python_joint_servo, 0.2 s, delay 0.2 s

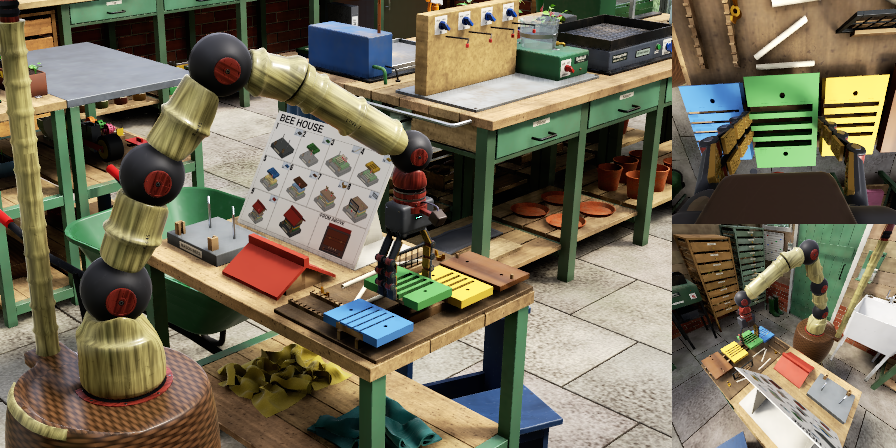R joints 21 21 4 99 0 56 -112, 572 -207 81, 0 0 -100, 100 2 0, 99. Torso joints 52. Base. Camera -760 -1544 952, 60 71 -37, 76 -65 -1
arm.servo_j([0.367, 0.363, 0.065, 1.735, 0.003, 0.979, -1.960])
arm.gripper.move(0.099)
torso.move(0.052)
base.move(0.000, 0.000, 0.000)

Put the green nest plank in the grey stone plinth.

arm.servo_j([0.200, 0.254, 0.052, 1.787, 0.002, 1.051, -1.792])
arm.gripper.move(0.090)
